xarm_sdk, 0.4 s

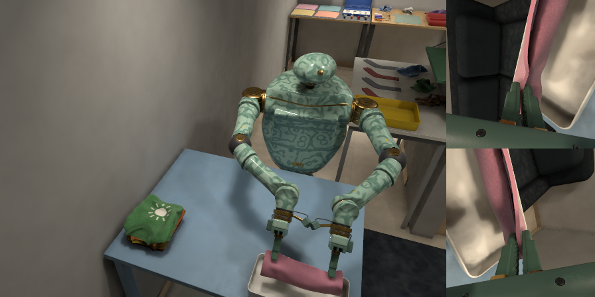R 754 -50 124, 73 -7 -68, 67 -9 74, 7. L 775 132 123, 73 -9 -68, -68 8 -73, 5. Base. Camera 1434 -48 1072, -78 -20 -60, -24 97 -2
right.set_servo_cartesian([754.1, -50.3, 123.6, 132.5, -1.1, 83.8])
right.set_gripper_position(53)
left.set_servo_cartesian([775.2, 132.4, 122.5, -132.9, -0.1, -96.8])
left.set_gripper_position(36)
base.move(0.0, 0.0, 0.0)

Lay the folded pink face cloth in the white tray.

right.set_servo_cartesian([767.8, -52.5, 110.5, 131.5, -1.6, 84.4])
right.set_gripper_position(54)
left.set_servo_cartesian([789.3, 132.1, 109.2, -131.7, 0.0, -96.8])
left.set_gripper_position(0)
